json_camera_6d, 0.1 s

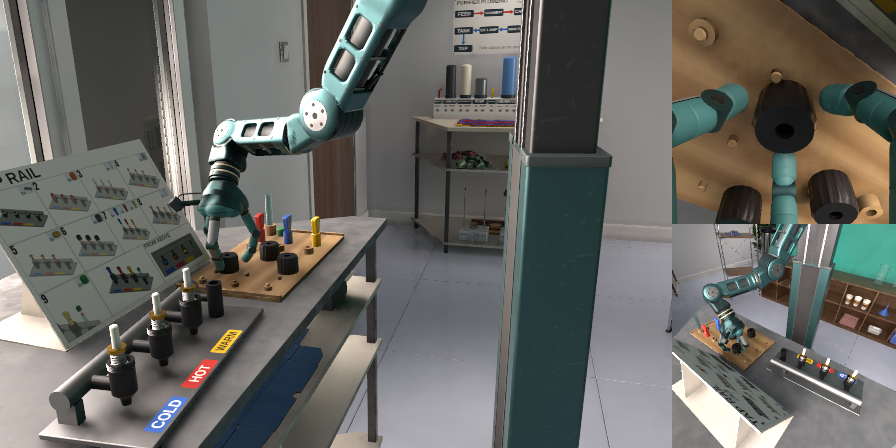R -222 67 1190, 3 96 28, 26 -28 92, 54, tips 0 -36 153, 30 18 152, -30 18 153. Base. Camera 439, -3 -96 -29
{"arm": {"position": [-0.222, 0.067, 1.190], "rotation": [-0.965, -0.050, 0.259, 0.262, -0.281, 0.923], "gripper": 0.054, "thumb": [0.000, -0.036, 0.153], "index": [0.030, 0.018, 0.152], "middle": [-0.030, 0.018, 0.153]}, "base": [0.000, 0.000, 0.000]}

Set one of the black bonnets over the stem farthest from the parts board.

{"arm": {"position": [-0.222, 0.069, 1.190], "rotation": [-0.965, -0.052, 0.258, 0.262, -0.282, 0.923], "gripper": 0.054, "thumb": [0.000, -0.036, 0.153], "index": [0.031, 0.017, 0.152], "middle": [-0.031, 0.017, 0.153]}, "base": [0.000, 0.000, 0.000]}
